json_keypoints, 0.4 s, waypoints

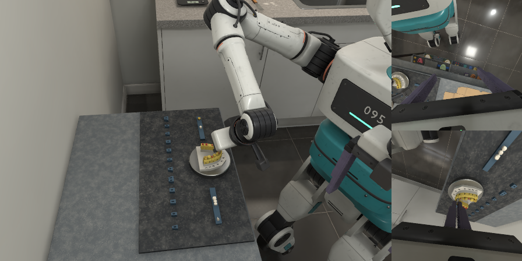R 365 -249 942, -8 -57 -82, 99 -14 -1, 5. L 322 137 1094, 0 0 -100, 0 100 0, 128. Camera 746 226 1584, -38 -61 -70, -86 51 3
{"right": {"points": [375.3, -180.2, 1039.4, 352.6, -247.2, 941.6, 377.7, -250.6, 941.5]}, "left": {"points": [322.0, 136.6, 1213.6, 322.0, 210.6, 1093.6, 322.0, 62.6, 1093.6]}}

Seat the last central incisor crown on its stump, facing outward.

{"right": {"points": [375.3, -180.1, 1037.3, 345.2, -246.1, 939.7, 385.1, -251.6, 939.4]}, "left": {"points": [322.1, 136.6, 1213.7, 322.1, 210.6, 1093.7, 322.0, 62.6, 1093.7]}}
